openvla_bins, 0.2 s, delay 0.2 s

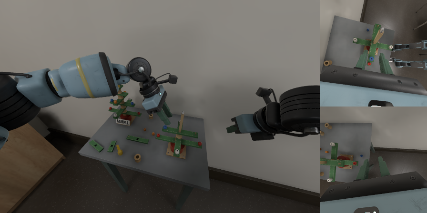R 277 86 394, -1 38 93, 100 -3 2, 28. L 31 46 422, 48 76 43, -25 59 -77, 34. Base. Head 0 38. Camera 1298, 0 -79 -62

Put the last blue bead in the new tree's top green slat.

120 134 140 128 106 110 64 128 128 128 128 128 128 78 128 128 128 128 128
